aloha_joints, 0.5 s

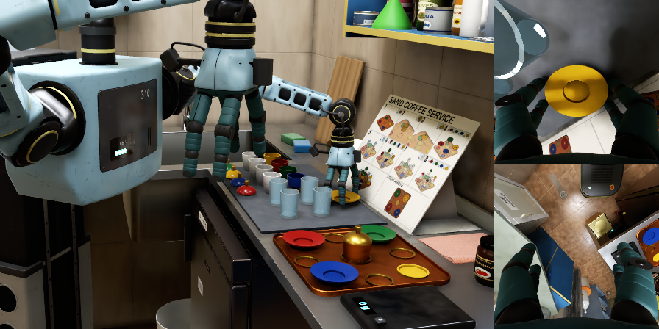R joints 149 52 -123 99 125 -102 -50, 423 -265 334, 0 0 -100, 0 100 0, 112, tips 19 -66 131, 19 66 131, -19 66 131, -19 -66 131. L joints 54 92 -69 84 -86 71 75, 396 581 29, 7 -1 -100, 11 99 0, 88, tips 19 52 131, 19 -53 131, -19 -53 131, -19 52 131. Torso joints 736. Base. Camera 709 -939 526, -35 90 -27, 93 37 3
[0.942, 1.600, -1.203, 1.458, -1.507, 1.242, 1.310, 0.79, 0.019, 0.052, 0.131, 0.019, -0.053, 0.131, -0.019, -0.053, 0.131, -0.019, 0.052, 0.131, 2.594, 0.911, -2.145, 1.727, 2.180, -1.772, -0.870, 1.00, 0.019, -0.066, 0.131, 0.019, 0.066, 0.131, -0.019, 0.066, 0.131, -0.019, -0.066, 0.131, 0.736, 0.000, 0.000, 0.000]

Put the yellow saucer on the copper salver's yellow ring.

[0.943, 1.600, -1.203, 1.457, -1.506, 1.242, 1.310, 0.56, 0.019, 0.036, 0.131, 0.019, -0.034, 0.132, -0.019, -0.035, 0.132, -0.019, 0.033, 0.132, 2.594, 0.911, -2.145, 1.727, 2.180, -1.772, -0.870, 1.00, 0.019, -0.066, 0.131, 0.019, 0.066, 0.131, -0.019, 0.066, 0.131, -0.019, -0.066, 0.131, 0.736, 0.000, 0.000, 0.000]
